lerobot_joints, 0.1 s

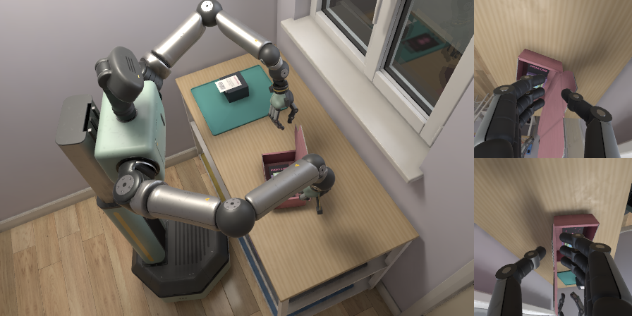R joints 112 33 -119 80 -59 32 -38, 638 -169 980, 3 33 -94, -100 -1 -3, 22, tips 0 -21 145, 23 19 146, 0 19 146, -23 19 147. L joints 117 37 -121 97 -55 24 -10, 591 161 978, 7 -29 -95, 96 29 -2, 26, tips 0 23 145, 23 -21 146, 0 -21 146, -23 -20 147. Torso joints 705. Base. Camera 397 -811 2202, -1 56 -83, 99 -9 -7
{"right_j1.pos": 111.9, "right_j2.pos": 32.8, "right_j3.pos": -119.1, "right_j4.pos": 79.8, "right_j5.pos": -59.1, "right_j6.pos": 32.5, "right_j7.pos": -38.3, "right_grip.pos": 17, "right_thumb_x.pos": 0.0, "right_thumb_y.pos": -20.7, "right_thumb_z.pos": 144.7, "right_index_x.pos": 23.0, "right_index_y.pos": 19.4, "right_index_z.pos": 146.5, "right_middle_x.pos": 0.0, "right_middle_y.pos": 18.7, "right_middle_z.pos": 146.3, "right_ring_x.pos": -23.0, "right_ring_y.pos": 19.3, "right_ring_z.pos": 146.8, "left_j1.pos": 117.0, "left_j2.pos": 37.4, "left_j3.pos": -121.4, "left_j4.pos": 96.5, "left_j5.pos": -55.3, "left_j6.pos": 24.2, "left_j7.pos": -10.3, "left_grip.pos": 21, "left_thumb_x.pos": 0.0, "left_thumb_y.pos": 22.7, "left_thumb_z.pos": 144.6, "left_index_x.pos": 23.0, "left_index_y.pos": -21.1, "left_index_z.pos": 146.3, "left_middle_x.pos": 0.0, "left_middle_y.pos": -21.1, "left_middle_z.pos": 146.5, "left_ring_x.pos": -23.0, "left_ring_y.pos": -20.4, "left_ring_z.pos": 146.7, "t1.pos": 704.7, "forward.pos": 0.0, "left.pos": 0.0, "turn_left.pos": 0.0}

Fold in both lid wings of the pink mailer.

{"right_j1.pos": 111.9, "right_j2.pos": 32.9, "right_j3.pos": -119.0, "right_j4.pos": 80.0, "right_j5.pos": -59.0, "right_j6.pos": 32.2, "right_j7.pos": -38.0, "right_grip.pos": 17, "right_thumb_x.pos": 0.0, "right_thumb_y.pos": -20.2, "right_thumb_z.pos": 144.9, "right_index_x.pos": 23.0, "right_index_y.pos": 19.4, "right_index_z.pos": 146.5, "right_middle_x.pos": 0.0, "right_middle_y.pos": 18.7, "right_middle_z.pos": 146.3, "right_ring_x.pos": -23.0, "right_ring_y.pos": 19.2, "right_ring_z.pos": 146.9, "left_j1.pos": 115.9, "left_j2.pos": 33.0, "left_j3.pos": -125.4, "left_j4.pos": 84.6, "left_j5.pos": -51.6, "left_j6.pos": 33.3, "left_j7.pos": -30.8, "left_grip.pos": 17, "left_thumb_x.pos": 0.0, "left_thumb_y.pos": 20.6, "left_thumb_z.pos": 144.5, "left_index_x.pos": 23.0, "left_index_y.pos": -20.2, "left_index_z.pos": 146.1, "left_middle_x.pos": 0.0, "left_middle_y.pos": -19.0, "left_middle_z.pos": 146.5, "left_ring_x.pos": -23.0, "left_ring_y.pos": -19.1, "left_ring_z.pos": 146.4, "t1.pos": 705.2, "forward.pos": 0.0, "left.pos": -0.1, "turn_left.pos": 0.0}
